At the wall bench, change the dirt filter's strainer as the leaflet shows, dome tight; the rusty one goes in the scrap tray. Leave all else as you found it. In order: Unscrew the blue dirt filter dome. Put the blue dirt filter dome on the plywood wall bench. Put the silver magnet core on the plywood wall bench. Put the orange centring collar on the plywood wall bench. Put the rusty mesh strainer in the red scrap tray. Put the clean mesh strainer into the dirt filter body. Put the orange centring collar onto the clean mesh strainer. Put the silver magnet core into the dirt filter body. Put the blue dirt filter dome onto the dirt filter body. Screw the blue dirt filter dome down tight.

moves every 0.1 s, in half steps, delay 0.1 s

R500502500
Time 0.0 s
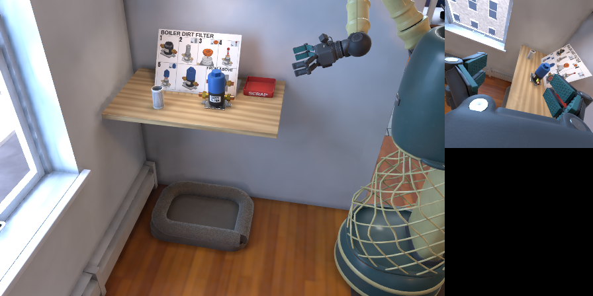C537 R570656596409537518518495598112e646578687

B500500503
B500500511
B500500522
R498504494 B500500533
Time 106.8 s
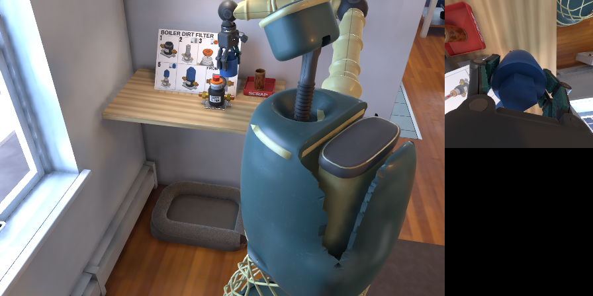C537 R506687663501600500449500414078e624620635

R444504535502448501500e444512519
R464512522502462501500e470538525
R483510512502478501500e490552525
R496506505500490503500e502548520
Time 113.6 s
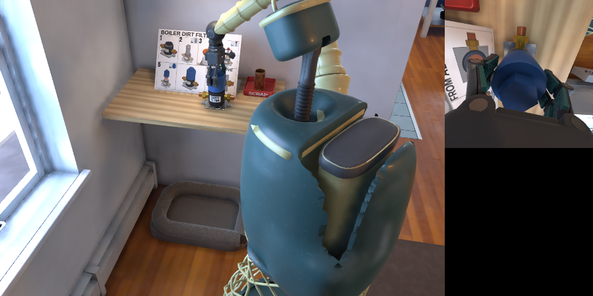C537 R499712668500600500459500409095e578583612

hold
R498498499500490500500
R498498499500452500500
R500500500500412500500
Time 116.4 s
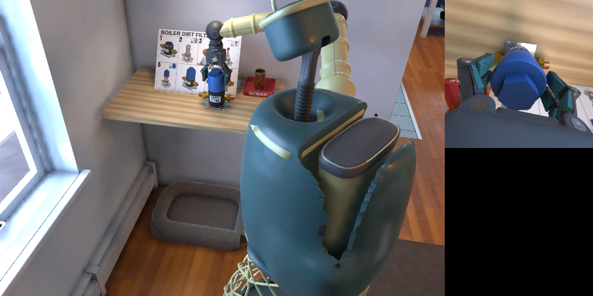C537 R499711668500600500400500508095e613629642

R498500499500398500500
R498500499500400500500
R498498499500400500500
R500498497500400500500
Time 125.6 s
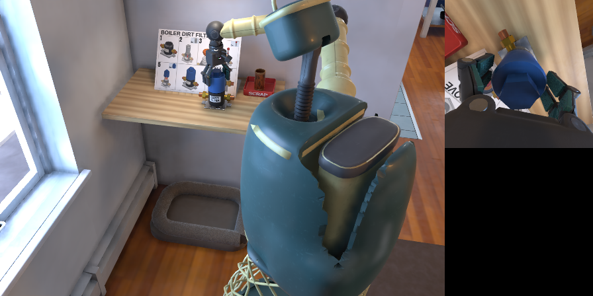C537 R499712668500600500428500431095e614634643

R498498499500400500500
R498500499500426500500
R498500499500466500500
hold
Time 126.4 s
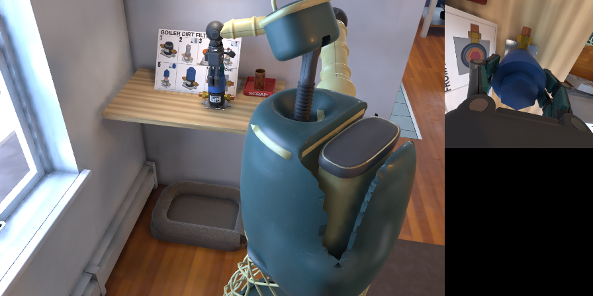C537 R499711668500600500472500404078e615636644

R500500500500500500490
R500500500500500500490
R500500500500500500490
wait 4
R500500500500544500500
R500500500500588500500
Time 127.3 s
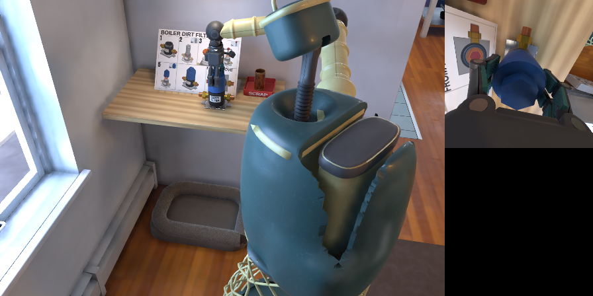C537 R499711668500600500452500412078e614636644

R500500500500602500500
R500500500500602500500
R500500500500602500500
R500500500502604501500
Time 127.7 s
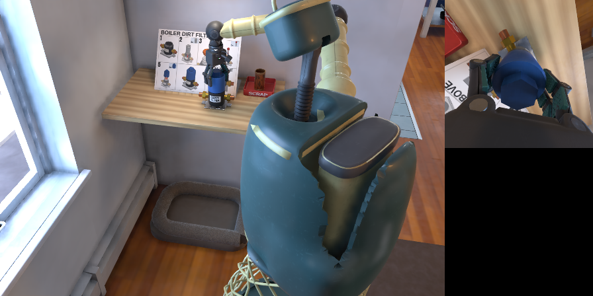C537 R499712668500600500404500471078e613632642

R500500500502604501500
R500500500500602500500
R500500500500602500500
R500500500500602500500
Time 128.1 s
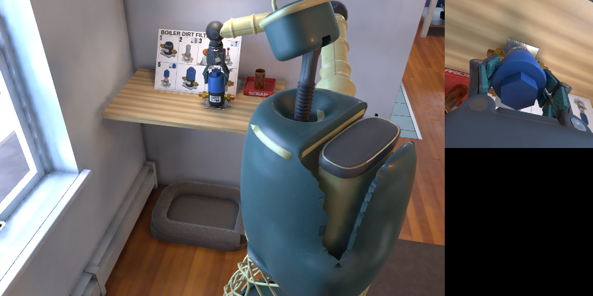C537 R499712668500600500412500547078e612628641

R500500500502602501500
R498500499502602501500
R500500500502604501500
R500500500503604500500
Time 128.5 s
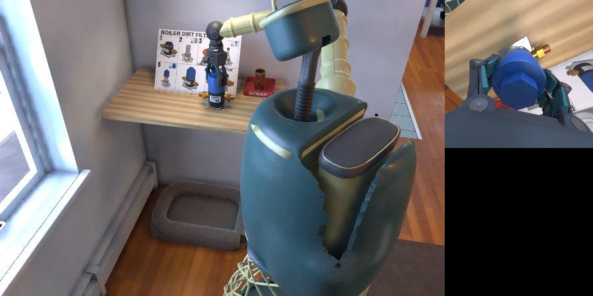C537 R499712668500600499461501592078e611623639

R499500502503602500500
R499500502503602500500
R499500502503602500500
R499500502503602500500
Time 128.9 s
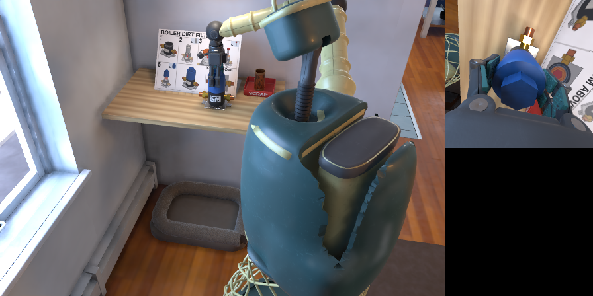C537 R499712668500600499546501589078e608617637

R499500502503602500500
R499500502503602500500
R499500502503602500500
R499500502501604498500
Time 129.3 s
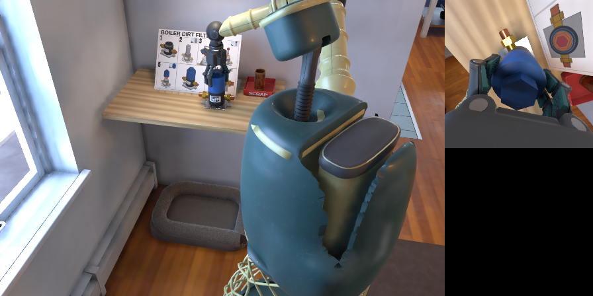C537 R499712668499600499595501531078e605610634

R499500502501604498500
R499500502501602498500
R499502502501602498500
R499502502503602497500
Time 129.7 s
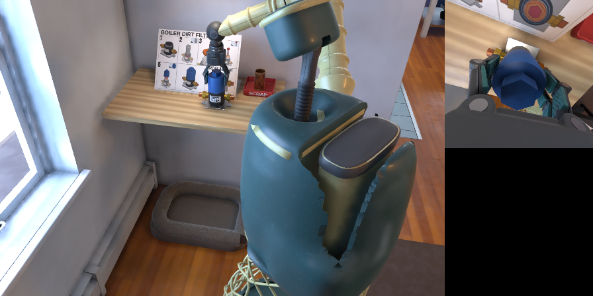C537 R499712668499600499593501464078e600602629

R499502502503602497500
R499502502501602498500
R499502502501604498500
R499502502501600498500
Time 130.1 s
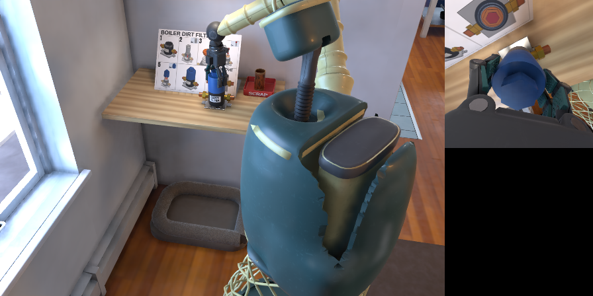C537 R499712668499600500541500409078e592593622

R499502502501580498500
R499502502501562498500
R499502502500554500500
R499502502500552500500
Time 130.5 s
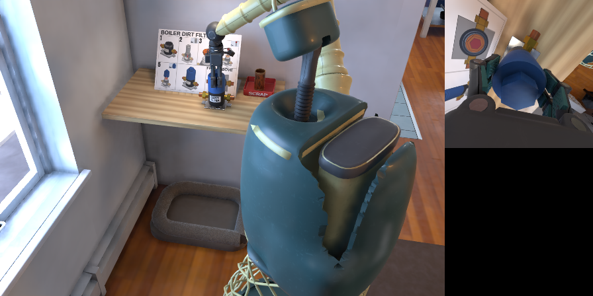C537 R499712668500600500492500400079e585588617

R499500502501556498500
R499500502503550500490e460476470
R497500500503534500490
R500500500501516498490
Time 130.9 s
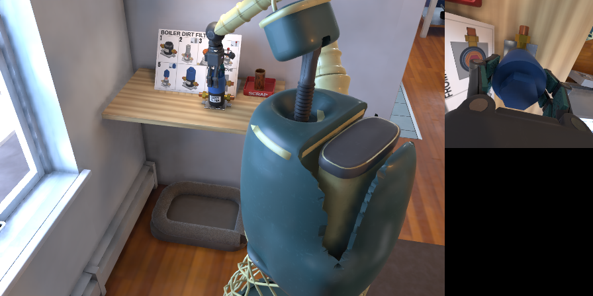C537 R498712668500600500461500408078e578584613

R503500500500506500500
hold
hold
hold
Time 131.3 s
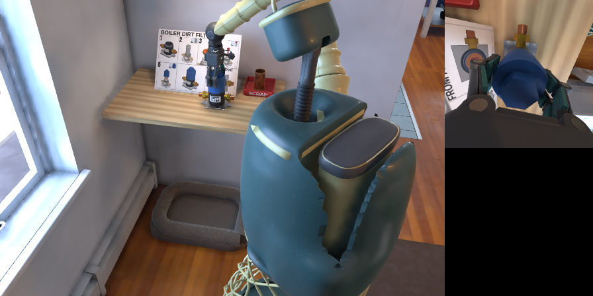C537 R498712668500600500460500408078e578584613

R503500500500502500534
hold
hold
hold
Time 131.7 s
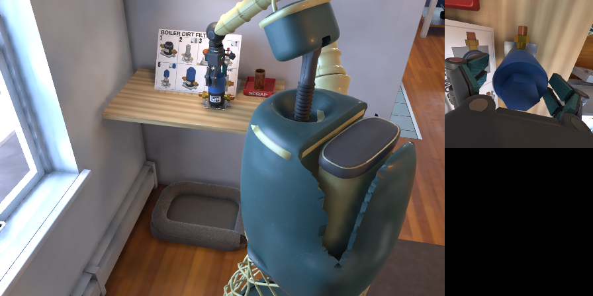C537 R499712668500600500459500409112e578584613

R498486499
R500466497
R501438496500498500500
R502412494500494500500
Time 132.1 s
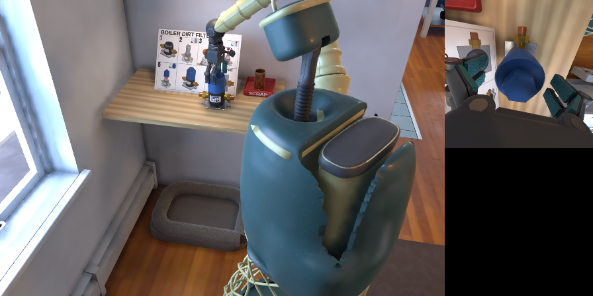C537 R499705668500600500460500409112e581581610

R504410488500486500500
R511428480498476499500
R514450476498468499500
R516464474500464500500
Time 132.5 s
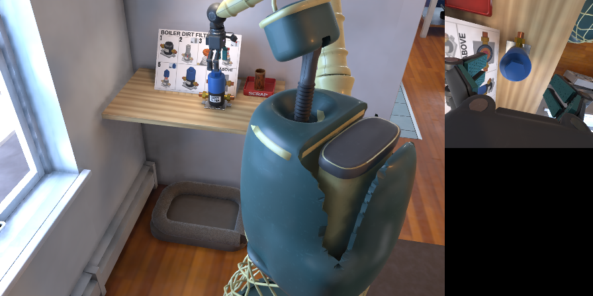C537 R501688664500600500479500402112e590576606

R516470474501464498500
R516468474500464497500
R514470473498466499500
R514470476500468500500
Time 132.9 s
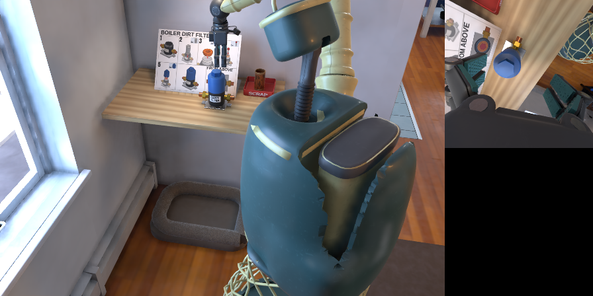C537 R504683659500600501502501400112e599575604

R515476478500472500500
R510482485498480499500
R503490490498488499500
hold
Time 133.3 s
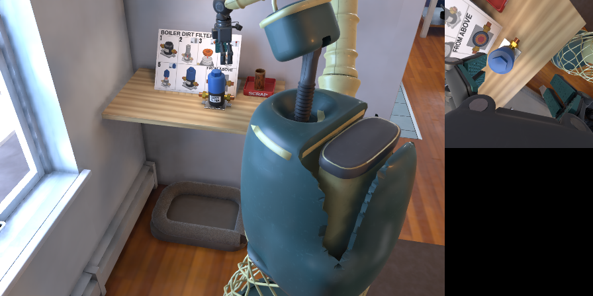C537 R507679655500600500519500402112e605575604

hold
R500498500500500500500
hold
hold
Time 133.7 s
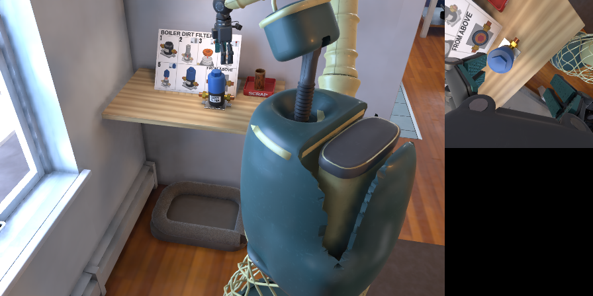C537 R507679655500600500519500402112e605575604

hold
hold
hold
hold
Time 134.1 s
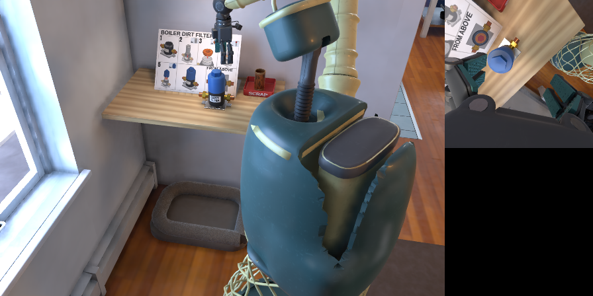C537 R507679655500600500519500402112e605575604

done
